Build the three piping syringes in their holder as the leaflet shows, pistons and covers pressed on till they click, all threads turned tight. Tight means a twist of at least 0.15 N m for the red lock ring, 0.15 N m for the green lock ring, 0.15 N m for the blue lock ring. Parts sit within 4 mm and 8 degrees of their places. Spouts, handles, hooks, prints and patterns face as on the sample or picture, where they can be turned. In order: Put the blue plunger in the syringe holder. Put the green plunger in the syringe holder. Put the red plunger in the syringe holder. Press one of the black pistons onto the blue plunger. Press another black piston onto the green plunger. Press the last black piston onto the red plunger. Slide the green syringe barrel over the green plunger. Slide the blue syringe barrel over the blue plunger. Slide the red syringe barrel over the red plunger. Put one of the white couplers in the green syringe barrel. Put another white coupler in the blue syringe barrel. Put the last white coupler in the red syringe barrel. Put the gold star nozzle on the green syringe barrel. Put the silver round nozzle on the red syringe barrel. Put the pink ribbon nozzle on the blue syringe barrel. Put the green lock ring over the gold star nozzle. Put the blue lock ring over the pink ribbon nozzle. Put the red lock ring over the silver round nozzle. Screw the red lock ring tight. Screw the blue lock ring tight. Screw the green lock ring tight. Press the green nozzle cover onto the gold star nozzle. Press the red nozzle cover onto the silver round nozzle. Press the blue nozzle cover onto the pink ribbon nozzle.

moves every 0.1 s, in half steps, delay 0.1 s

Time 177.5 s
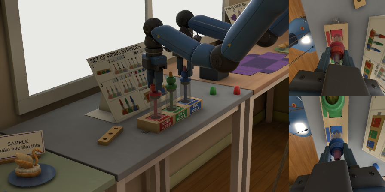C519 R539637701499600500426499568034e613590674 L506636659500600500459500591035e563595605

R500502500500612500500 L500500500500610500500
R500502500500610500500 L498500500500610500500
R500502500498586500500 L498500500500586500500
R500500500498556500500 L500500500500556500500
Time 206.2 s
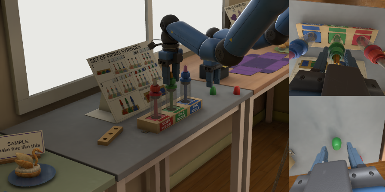C519 R576664750500600500565500576053e630593693 L523637680500600500432500426045e568592615

L500500498500392500500
L500500500500390500500
L500500500500390500500
L500500500500390500500
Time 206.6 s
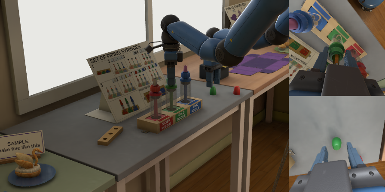C519 R576664750500600500565500576053e630593693 L523637680500600500503500400045e569592615

L500498500500388498500
L500498500500388498500
L500500500500390500500
L500500500500390500500
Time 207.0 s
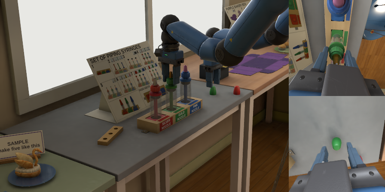C519 R576664750500600500565500576053e630593693 L523637680500600501583500445045e569592615

L500500498500390500500
L500500498500390500500
L502500500500390498500
L500498500500390498500
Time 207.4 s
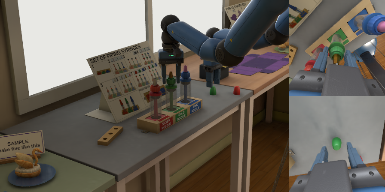C519 R576664750500600500565500576053e630593693 L523637680500600500599500515045e569592615

L500498500500388500500
L500500500500388500500
L500500500500390500500
L500500498500390500500
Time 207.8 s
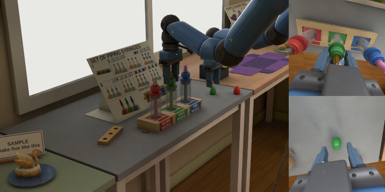C519 R576664750500600500565500576053e630593693 L523637680500600500554500584045e569592615

L500500498500388498500
L500500500500390498500
L500498500500390500500
L502500500500390500500
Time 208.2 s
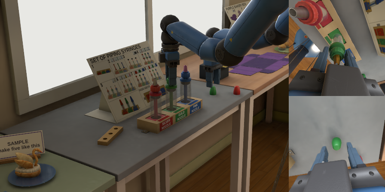C519 R576664750500600500565500576053e630593693 L523637680500600500463500593045e568592615

L502500500500390500500
L500500500500388500500
L500500498500388500500
L500500498500390500500
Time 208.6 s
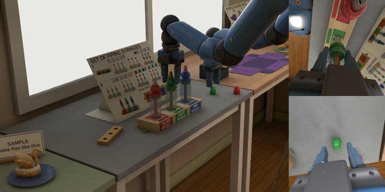C519 R576664750500600500565500576053e630593693 L523638680500600500410500543045e568592615

L500500500500390500500
L500498500500402500460
L500498500500446500460
L500500500500484500460
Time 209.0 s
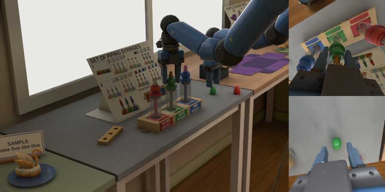C519 R576664750500600500565500576053e630593693 L523637680500600500408500461045e568592615

L500500500500498500461
hold
hold
L500500498500516500500
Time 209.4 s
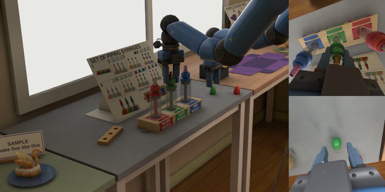C519 R576664750500600500565500576053e630593693 L523638680500600500409500458034e568592615

L500500498500558500500
L500500500500596500500
L502500500500612500500
L502500500500616500500
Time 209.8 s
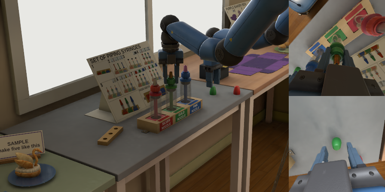C519 R576664750500600500565500576053e630593693 L523638680500600500402500520034e568592615

L502500498500616500500
L500500498500614500500
L500500498500614500500
L500500500500616500500
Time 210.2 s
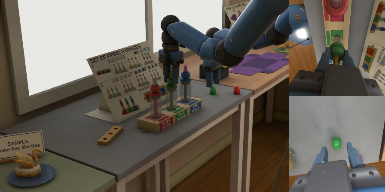C519 R576664750500600500565500576053e630593693 L523638680499600500443499582034e569592615

L500500500498616500500
L500500500498614500500
L502500498500614500500
L502500498500616500500
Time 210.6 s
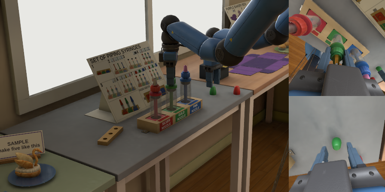C519 R576664750500600500565500576053e630593693 L523638680499600500527500596034e569592615

L500500498498616500500
L500500498498616498500
L500500498500614498500
L502500500500614500500
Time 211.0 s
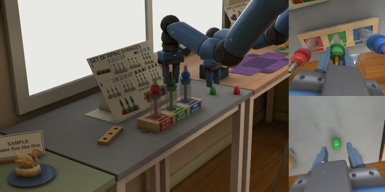C519 R576664750500600500565500576053e630593693 L523638680500600500592500540034e569592615

L502502500500616500500
L502502500500616500500
L500500498500614500500
L500500498500614500500
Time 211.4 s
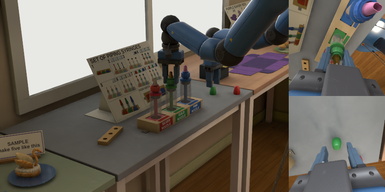C519 R576664750500600500565500576053e630593693 L523638680499600500584501446034e569592615

L500500498500616498500
L500500498500616500500
L502500498500616500500
L502502498498616500500
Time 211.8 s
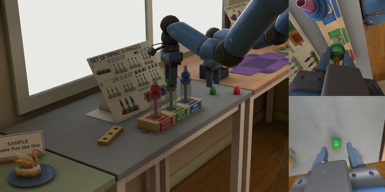C519 R576664750500600500565500576053e630593693 L523638680500600501514501401035e569592615

L500498500500472500500
hold
hold
hold
